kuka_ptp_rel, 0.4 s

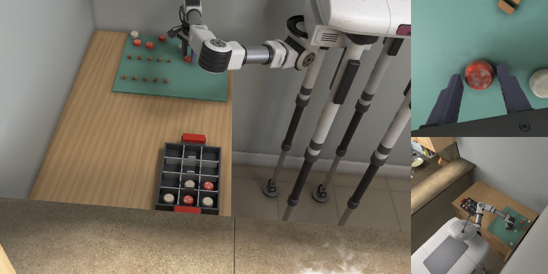R joints -36 103 93 118 80 81 -126, 633 -173 35, 0 0 -100, 70 -72 1, 42. Torso joints 597. Base. Camera 602 1287 1140, -4 -68 -74, -100 -3 8

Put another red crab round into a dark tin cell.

PTP_REL {A1 0.16, A2 -0.31, A3 0.59, A4 0.01, A5 0.55, A6 -0.37, A7 -0.13}
